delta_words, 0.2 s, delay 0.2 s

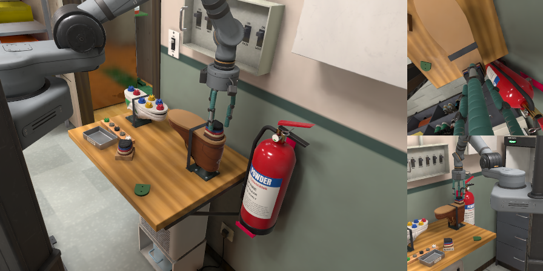R 88 491 859, 0 100 1, 51 -1 86, 58. Base. Camera 729, 5 54 84, 100 -9 0

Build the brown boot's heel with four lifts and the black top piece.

R up 11 near 3 tipaway 0 B500500500
